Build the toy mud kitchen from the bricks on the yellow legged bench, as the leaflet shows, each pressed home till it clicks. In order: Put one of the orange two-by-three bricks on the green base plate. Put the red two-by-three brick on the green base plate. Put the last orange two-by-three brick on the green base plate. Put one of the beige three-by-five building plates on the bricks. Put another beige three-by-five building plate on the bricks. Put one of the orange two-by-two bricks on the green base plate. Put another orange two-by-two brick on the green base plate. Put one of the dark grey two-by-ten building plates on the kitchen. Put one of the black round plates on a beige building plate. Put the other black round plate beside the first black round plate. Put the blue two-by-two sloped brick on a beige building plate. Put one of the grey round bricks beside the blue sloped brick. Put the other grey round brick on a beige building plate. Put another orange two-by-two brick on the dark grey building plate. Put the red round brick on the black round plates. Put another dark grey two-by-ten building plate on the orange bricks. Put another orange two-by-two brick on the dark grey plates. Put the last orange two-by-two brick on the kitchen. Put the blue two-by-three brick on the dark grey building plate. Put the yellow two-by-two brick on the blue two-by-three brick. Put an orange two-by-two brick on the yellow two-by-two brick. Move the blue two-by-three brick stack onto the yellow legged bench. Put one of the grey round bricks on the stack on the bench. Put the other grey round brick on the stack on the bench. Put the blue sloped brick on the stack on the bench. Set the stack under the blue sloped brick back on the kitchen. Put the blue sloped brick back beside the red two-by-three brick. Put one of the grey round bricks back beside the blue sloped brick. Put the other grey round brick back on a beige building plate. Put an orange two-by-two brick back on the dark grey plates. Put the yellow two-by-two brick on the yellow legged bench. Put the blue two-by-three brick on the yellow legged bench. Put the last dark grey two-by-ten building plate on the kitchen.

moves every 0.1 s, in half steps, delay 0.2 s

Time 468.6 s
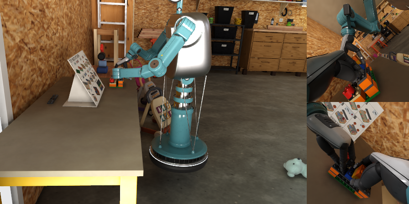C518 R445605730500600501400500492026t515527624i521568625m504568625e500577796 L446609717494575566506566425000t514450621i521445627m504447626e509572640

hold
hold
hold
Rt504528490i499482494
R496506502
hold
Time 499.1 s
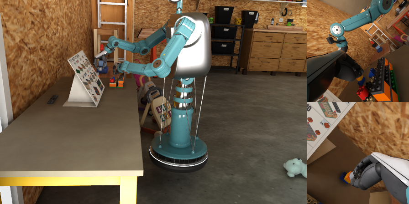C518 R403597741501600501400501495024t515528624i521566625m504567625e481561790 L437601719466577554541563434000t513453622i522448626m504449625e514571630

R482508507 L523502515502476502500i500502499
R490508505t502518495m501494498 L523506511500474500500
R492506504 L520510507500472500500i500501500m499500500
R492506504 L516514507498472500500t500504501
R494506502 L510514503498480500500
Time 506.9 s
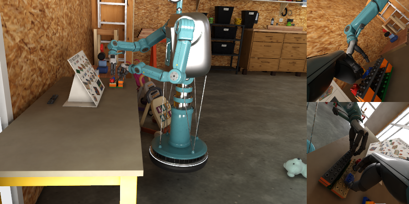C518 R429605739500600500506500400044t515518625i521577626m504576625e482558804 L444604723451577541559564451000t514457622i522449626m504450625e541587650

R500534500 L495516510
R500536498 L498518502i499502499
R500530500 L502518500
R500520500 L500518500
R500510500 L500520500
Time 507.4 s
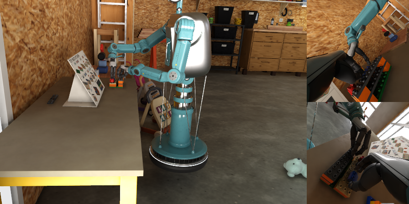C518 R429612739500600500506500400044t515518625i521577626m504576625e483560802 L443608724451577541559564451000t513457622i522449626m504450625e539587651

R500504500 L500524500t501491496i499510496m500506497
L500528500t502481491i498518492m501510495
L500530500t503477488i497523488m501513493
L500532500t503483492i498520490m502512494
L500536500t503487495i501518492m500511495
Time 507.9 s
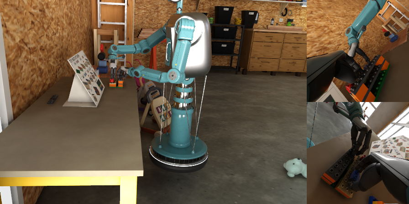C518 R429614739500600500506500400044t515518625i521577626m504576625e483560802 L443609724450575542558566452000t513450619i520448626m504449626e539587650

Lt502492497i500515494m496510496
L500536500t502497500i501512496m496510496
Lt503502502i502510497m499509496
Lt501504503i497509497m500508497
hold
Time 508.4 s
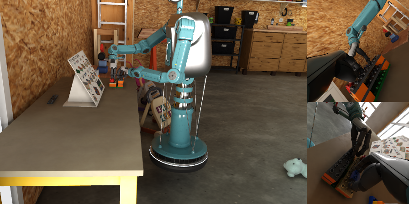C518 R430614739500600500506500400044t515518625i521577626m504576625e483560802 L443610724449574543557567452000t514448619i523446627m504446627e538586650

hold
R494502500 Lt502504502i498512496m501509496
Lt502504502
hold
Lt502503502
Lt502502502i497513496
Lt502501501i497514495m501510495
L500534502
R496502500 L500536500t502500501
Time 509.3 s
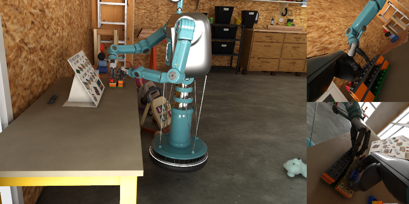C518 R429613739500600500506500400044t515518625i521577626m504576625e483560801 L443610724449575543557567452000t514447620i522445627m504445628e539586650

L500538500
Li498514495
Lt503499500
Lt503499500i498516495m501511495
hold
Rt500507500i500494500m500495500 Lt503498499i497516494
R496504500t500512500i500488500m500489500 Lt502501500i497515494
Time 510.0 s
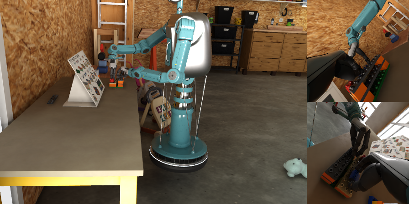C518 R429613739500600500506500400044t515518625i521577626m504576625e483560801 L443610724449574543557567453000t514446620i522445627m504445628e538586649

Rt500513499i500488500m500488500 Lt502506502i498511496m501508496
Rt500502499i500497500m500498500 Lt502506503
Rt500507498i500498499m500501499
Rt500507498
Rt501512498i500493498m500496499
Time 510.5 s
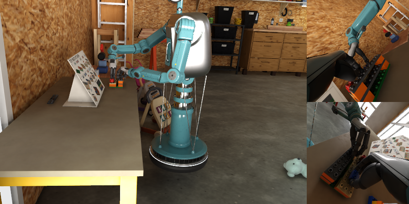C518 R429613739500600500506500400028t515525625i521568626m504568626e483560801 L443610724449574543557567453000t515446619i523444627m504446627e538586649

Rt501512498i500491498m500495499
Rt501513497i500490498m500495499
Rt501514497m500495499
Ri499490498
Rt501516496i499489497
hold
Rt501518495i499488497m500494498
Rt502519495
Rt502520494i500487496
R496500500
R496498500t502522494i500486496m501493498
R496496500t502523493i499485495m501492497
R498492500
R498490500t502525492i499484495
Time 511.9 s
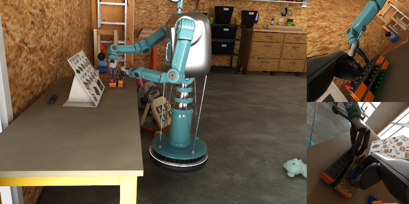C518 R429613739500600500506500400026t515526625i522567626m504568625e483560801 L443610724449574543557567453000t515446619i523443627m504446627e538586649

R498488500
R496486500t503527491i499483494m500491496
hold
R498502502t503529490i499481494m500490497
hold
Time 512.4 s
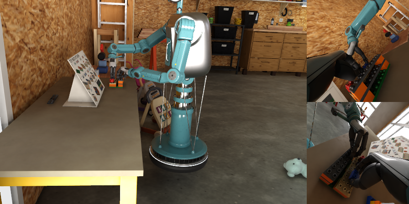C518 R429611739500600500506500400026t515527625i521567625m504568625e483559802 L443610724449574543557567453000t515446619i523443627m504446627e538586649

hold
hold
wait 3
R498504500
hold
hold
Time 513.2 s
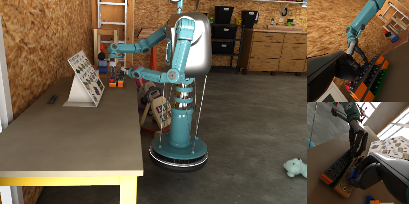C518 R429611739500600500506500400026t515527625i521567625m504568625e483559802 L443610724449574543557567453000t515446619i523443627m504446627e538586649

hold
R498498500
R498494500t503527491i500483495
Rt503526491m501491496
Rt503525492i500484495
Rt502525492
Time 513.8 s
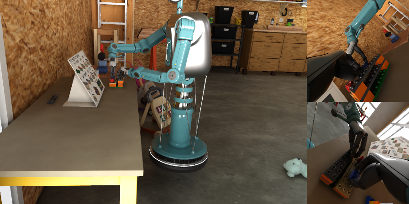C518 R429610739500600500506500400026t515527625i521567625m504568625e483559802 L443610724449574543557567453000t515446619i523443627m504446627e538586649

hold
R496498500t502524492i499485495m500492497 L502534502
R494474500500502500500 L502524502
R492448500500508500500 L502510502
R490442503500528500500 L502494500
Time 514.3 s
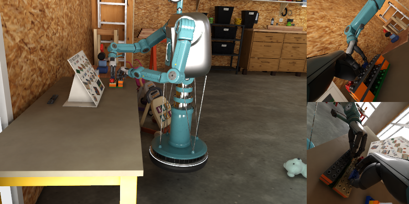C518 R429609739500600500506500400026t515526625i522567625m505568625e482559802 L443610724449574543557567453000t515446619i523443627m504446627e538586649

R486450501500548498500 L502478500
R480460503500558500500 L502466500t501503502i498511497
R474464501500560500500 L500460500t502500500i498509497m500504497
R466470504500560500500 L500458500
R460476504500560500500 L500450498498498498500t502500500i498508497
